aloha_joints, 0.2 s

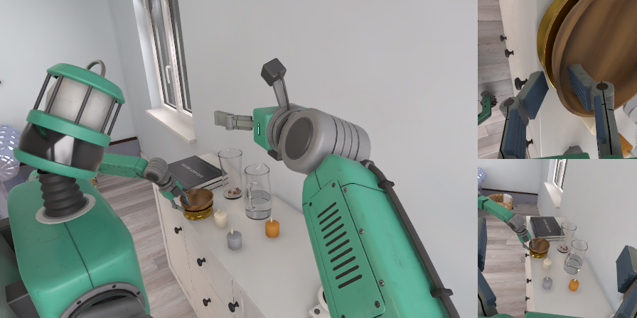R joints 159 74 65 124 -22 -32 156, 349 -200 1406, 35 93 -7, 93 -36 -4, 116. L joints 65 76 103 124 60 67 -29, 469 399 867, 41 -3 -91, 90 14 40, 24. Torso joints 303. Camera 4 -587 1555, 56 72 -42, 77 -63 -5
[1.131, 1.319, 1.794, 2.158, 1.053, 1.162, -0.514, 0.21, 2.781, 1.298, 1.136, 2.169, -0.378, -0.551, 2.727, 1.00, 0.303]

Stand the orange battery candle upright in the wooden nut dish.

[1.135, 1.322, 1.795, 2.163, 1.057, 1.166, -0.514, 0.21, 2.782, 1.298, 1.136, 2.169, -0.378, -0.551, 2.727, 1.00, 0.303]
